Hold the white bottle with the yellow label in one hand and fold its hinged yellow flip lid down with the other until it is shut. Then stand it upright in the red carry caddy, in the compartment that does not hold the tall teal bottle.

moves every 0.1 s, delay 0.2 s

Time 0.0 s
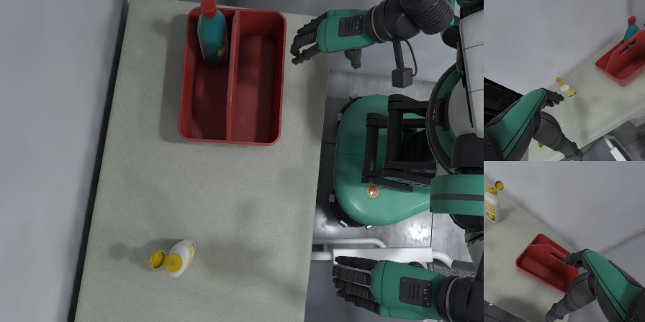C582 R540685324500600500401500512096t515488623i521606624m504606625r487607622l472604602e590663400 L554668230500600500599500486096t515512623i521394624m504394625r487393622l472396602e627676187

hold
L498505499501498501500
L494513496503495502500
L486523493505491503500
L479532490508487504500
L476533491508486505500e474546488
L475528494507488504500e486532493
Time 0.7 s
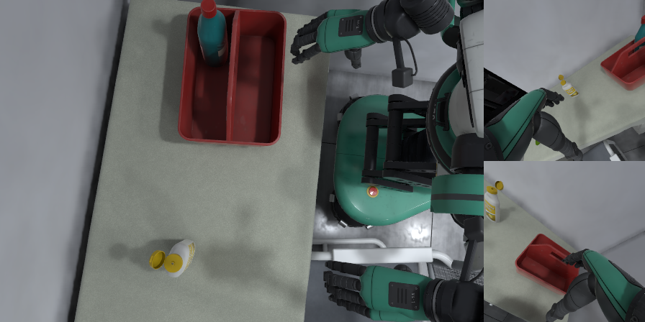C582 R540685324500600500401500512096t515488623i521606624m504606625r487607622l472604602e590663400 L550675228497600505600503496096t515512623i521394624m504394625r487393622l472396602e624682185

L477524496505490504500e510508498
L475525495505489504500e522496500
L468530493507486505500
L460534492509484506500
L455535491509483507500
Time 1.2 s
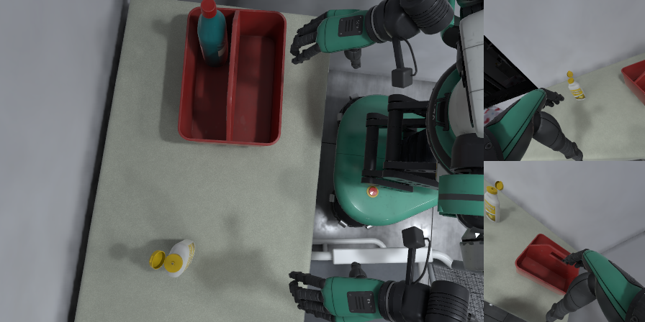C582 R540685324500600500401500512096t515488623i521606624m504606625r487607622l472604602e590663400 L536690226487598516598510518096t515512623i521394624m504394625r487393622l472396602e622695181

L454534492509483507500
R501499500 L454532493509483507500
L454531494510483506500
L454530495510483506500
L455529495509483507500
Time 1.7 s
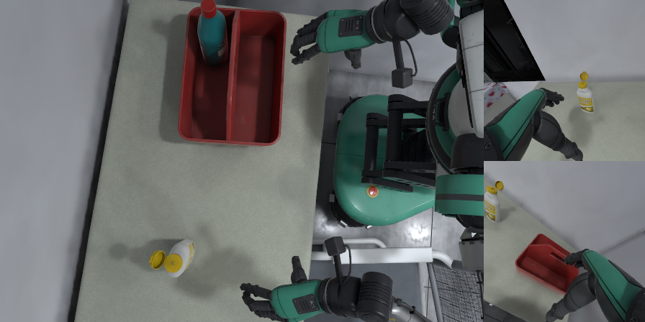C582 R540685324500600500401500512096t515488623i521606624m504606625r487607622l472604602e590663400 L512707223470592527586514548096t515512623i521394624m504394625r487393622l472396602e619696181

L457528495509483507500
L459527496509483506500
L462526497509483506500
L466526497509483507500e473525512
L470524497510482507500e476521513
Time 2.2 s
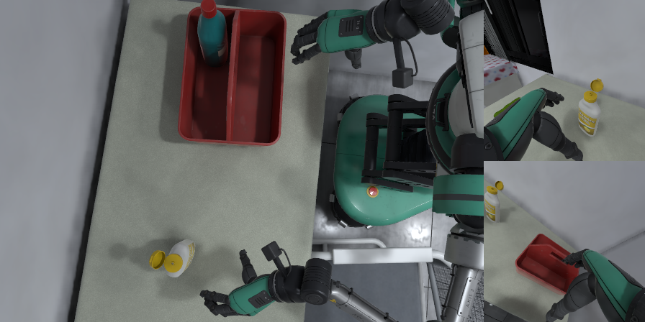C582 R540685324500600500401500512096t515488623i521606624m504606625r487607622l472604602e590663400 L488721221452582531567511573096t515512623i521394624m504394625r487393622l472396602e600710184

L475521498510483506500
L480520500509484506500
L486518501507486505500
R500500500 L492512501505489504500
L497507500503493502500
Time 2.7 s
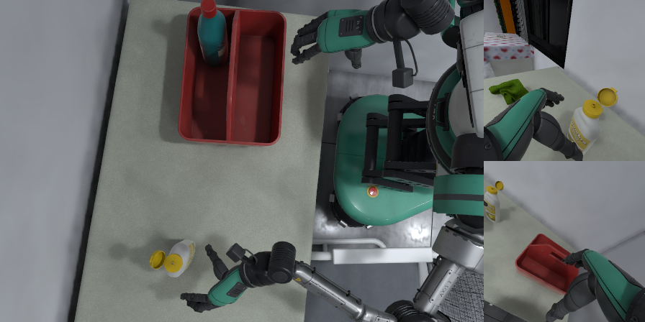C582 R540685324500600500401500512096t515488623i521606624m504606625r487607622l472604602e590663400 L473732221435571527542503591096t515512623i521394624m504394625r487393622l472396602e588722190

L499503500502497501500
hold
hold
L498500506500499500500
L494502513
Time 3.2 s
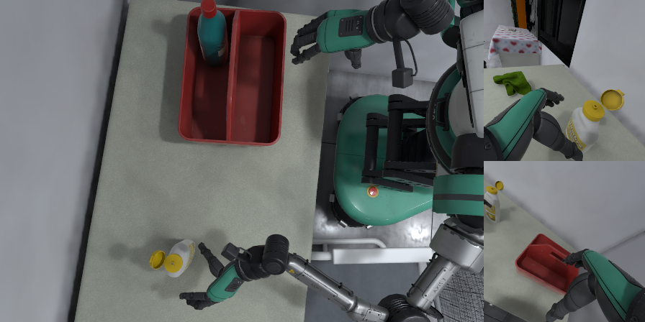C582 R540685324500600500401500512096t515488623i521606624m504606625r487607622l472604602e590663400 L471734222431568525534500594096t515512623i521394624m504394625r487393622l472396602e585725193

L485509514500499500500
L479514511t500498501i500502501m500503500r500503500l500502501
L480515508t500496501i500505501m500505500r500505500l500503502
L486511505t500496501m500505500r500505500
L493505503t500494501i500506501m500505500r500505500
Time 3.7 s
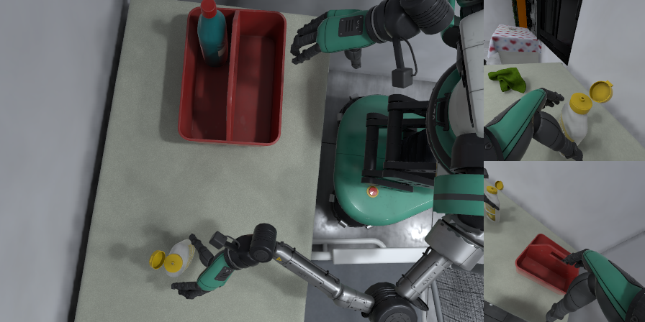C582 R540685324500600500401500512096t515488623i521606624m504606625r487607622l472604602e590663400 L464738227431568524533500595096t515511623i521395625m504395625r488395622l472397603e579729198

Lt500494500i500505500m500505500r500505500l500503502
Lt500495500i500505500m500505500r500505500l500504502
Lt500496500i500504500m500505500r500505500
Lt500495500i500504500m500505500r500505500
Lt500495500i500504500m500505500r500505500l500502501
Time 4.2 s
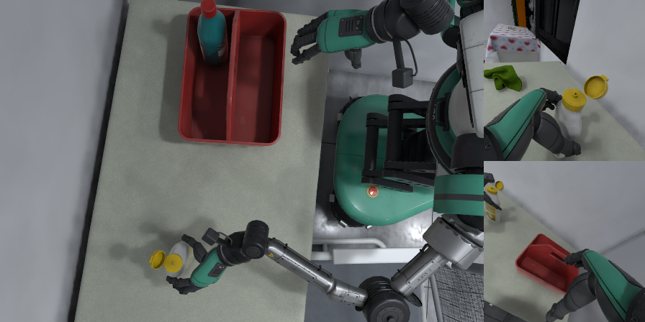C582 R540685324500600500401500512096t515488623i521606624m504606625r487607622l472604602e590663400 L462740228431568524533500595084t515502624i521405626m504403625r488403622l472401605e577731201

Rt518509502i501507497m500503500r500501500 Lt500495500i500501500m500505500r500505500
Rt548539497i502520490m500516497r499508497l499502499 Lt500498500i500498500m500505500r500505500l501502501
Rt560569479i504529482m500529491r498521491l496506496 Lt500496500i500502500m500501500r500504500l501506502
Rt539589459i505531475m500538481r497526486l492512490 Ll501507502
Rt500581455m501530481r496527481l491514487 Lt500495500m500501500
